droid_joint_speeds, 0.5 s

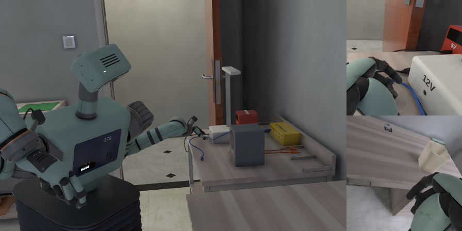R joints 100 107 -52 106 141 -90 55, 507 -335 273, -14 24 -96, 98 14 -10, 37, tips 13 5 95, 12 73 96, 5 37 62. L joints -28 9 69 128 33 -72 129, 104 694 24, 59 55 -59, 68 -73 0, 38, tips 13 -5 95, 13 -74 96, 5 -36 62. Torso joints 94. Base. Camera 1031 -632 574, -63 73 -26, 77 64 -6

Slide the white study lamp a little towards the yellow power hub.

[0.00, 0.00, 0.00, 0.00, 0.00, 0.00, 0.00, 0.53, 0.000, 0.000, 0.000, 0.000, 0.000, 0.000, 0.000, 0.000, 0.000, 0.12, 0.15, -0.01, -0.11, -0.03, -0.09, 0.03, 0.53, 0.000, 0.000, 0.000, 0.000, 0.000, 0.000, 0.000, 0.000, 0.000, 0.000, 0.000, 0.000, 0.002]
